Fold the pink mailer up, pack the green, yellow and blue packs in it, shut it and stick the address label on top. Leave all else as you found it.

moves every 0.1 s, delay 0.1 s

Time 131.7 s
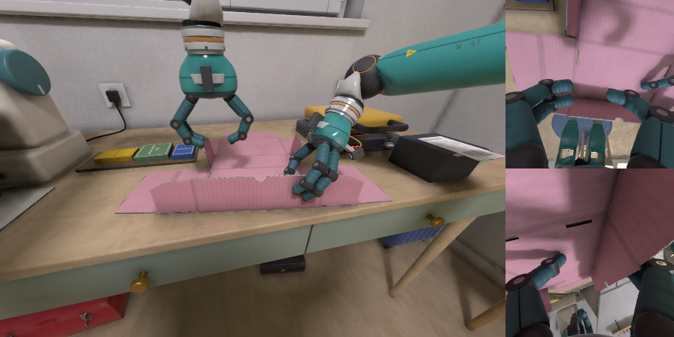C531 R522551316446576463516466407060t500461642i512537643m488538642e603489285 L484535324499600501598501521045t500532630i512470631m488470631e427438293 E500531

Rt500503500m500497499 L489500490500481500500t500501500
Rt500498500i500500499m500499499 L489502490499481500500t500500499
Rt500497501i500501499 L489503490499481500500
Rt500497501i500502499m500500499 L489503490500481499500
Rt500497501 L489503490500481499500e495491495
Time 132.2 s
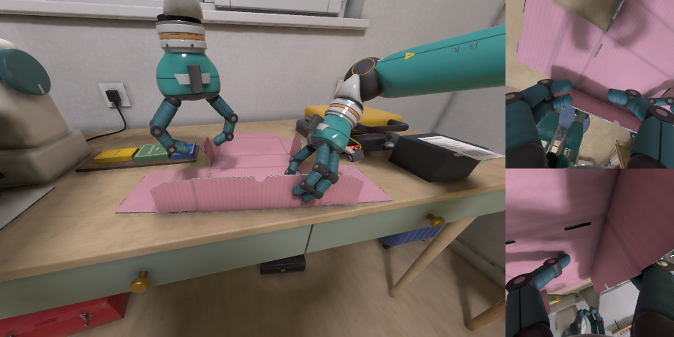C531 R522551316446575463517466407058t500463641i512537641m488538641e603489285 L478536318499600501584500554046t500532630i512469631m488469631e422434290 E500531

Rt500496501m500500499 L489503490499481500500e495491495
L490502490499481500500
Ri500501500 L489503490500481500500
L489503490500481500500
Rt500496502 L489503490499481500500
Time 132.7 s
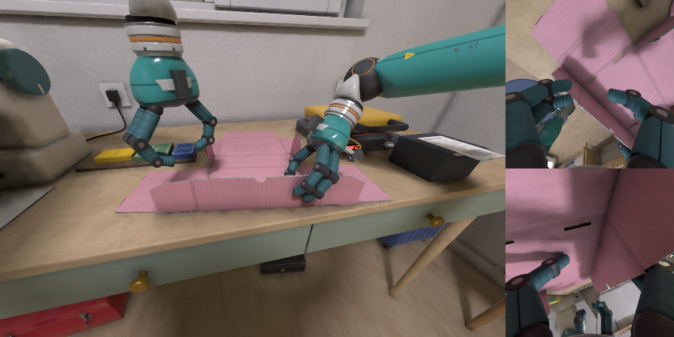C531 R522551316446575462517466407060t500462640i512538641m488540641e603489285 L471537312500600501559500581046t500532629i512469631m488469631e419430288 E500531

L489503490499481500500
Rm500499500 L489503490500481500500
L489503490500481500500e486504496
L489503490500481499500
L489503490499481499500
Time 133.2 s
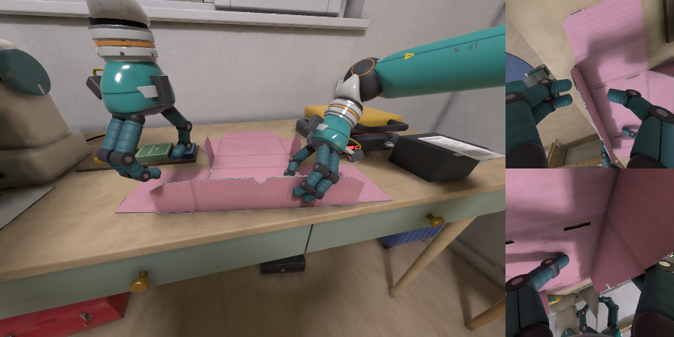C531 R522551315446575462517466407061t500462640i512539641m488540641e603489285 L465538306500600500527500596046t500532629i512469631m488469631e413430285 E500531

L491502493499485500500e490502496
L495502497e493503498
L499501499500498500500e498503500
hold
L501500501
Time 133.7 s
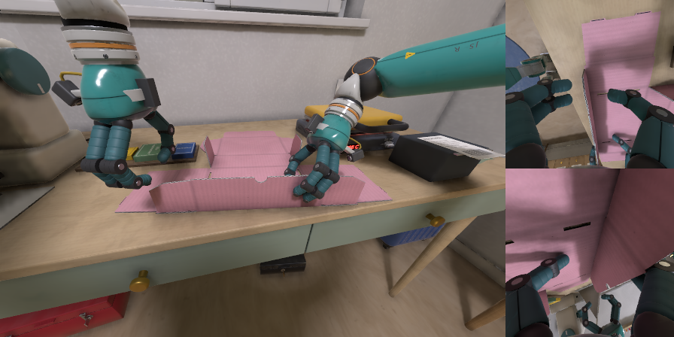C531 R522551315446576462517466407061t500462640i512539641m488540641e603489285 L463539304500600500513500599046t500532629i512469631m488469631e410431284 E500531

hold
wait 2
L501500501
L501499502
hold
L500500501
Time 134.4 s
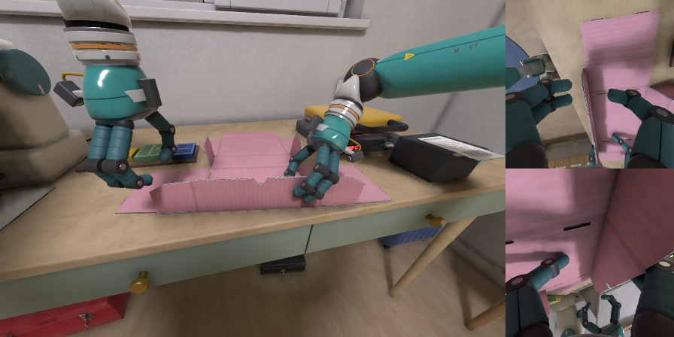C531 R522551315446575462517466407061t500462640i512539641m488540641e603489285 L463539305500600500513500599046t500532629i512469631m488469631e410431284 E500531

hold
L500502500
L500513501
L500526502
L499532503500499501500e504526512
L499531505e500528510
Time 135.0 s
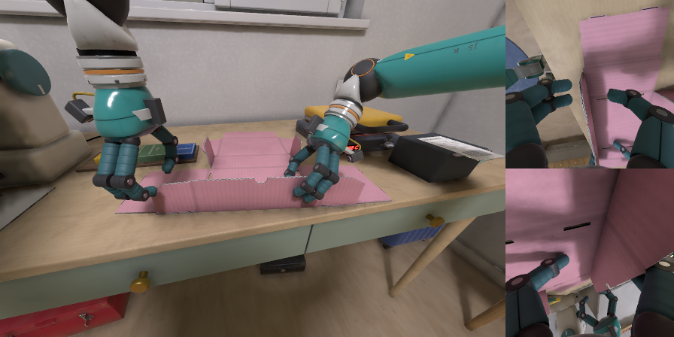C531 R522551315446575462517466407061t500462640i512539641m488540641e603489285 L463547305500600500513500599046t500532629i512469631m488469631e411437287 E500531

L500524511500504500500e502522508
L501514520500510500500e504514506
L504507523500514500500e507510506
L508502523501518500500
L512500521501519500500m500501500
